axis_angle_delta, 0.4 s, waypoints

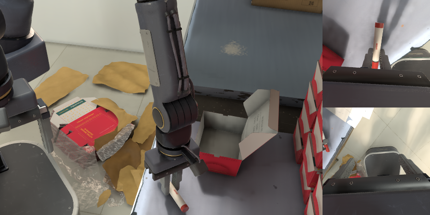R 443 53 278, 0 0 -100, 0 -100 0, 110. L 462 355 27, 0 0 -100, -10 -100 0, 16. Camera 900 11 709, -63 45 -63, 57 82 2

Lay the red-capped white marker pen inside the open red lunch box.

right position: -0.1 0.0 0.0; rotation: 0.65 -0.76 0.03 0.1
left position: -1.3 4.6 6.8; rotation: -0.01 0.00 -1.00 8.0; gripper: 0.0
